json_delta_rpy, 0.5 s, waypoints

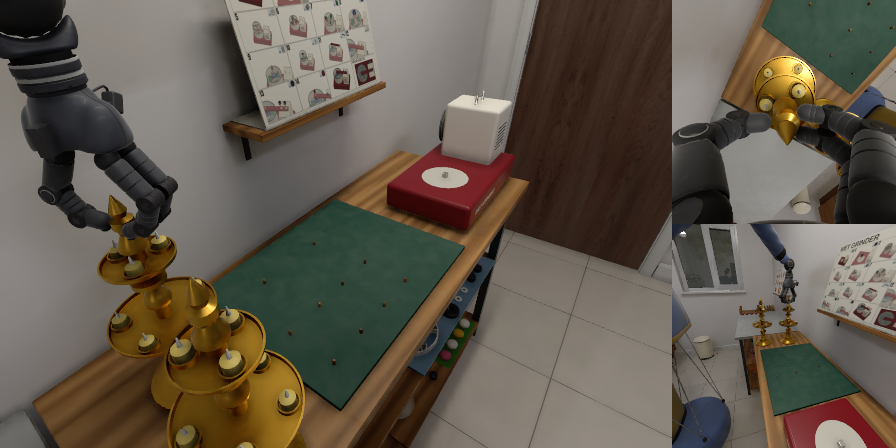R 878 20 1110, 0 0 -100, -91 -42 0, 29, tips 0 -27 158, 15 25 160, -15 25 160. Base. Camera 421 186 1373, 47 -67 -57, -84 -55 -5

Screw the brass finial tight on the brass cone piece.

{"arm": {"position": {"x": -1.2, "y": 1.2, "z": 0.4}, "rotation": {"roll": 0.2, "pitch": -0.4, "yaw": 56.5}, "thumb": {"thumb_x": 0.0, "thumb_y": 0.1, "thumb_z": 0.0}, "index": {"index_x": 0.0, "index_y": 0.1, "index_z": -0.1}, "middle": {"middle_x": 0.0, "middle_y": -0.8, "middle_z": -0.1}}}
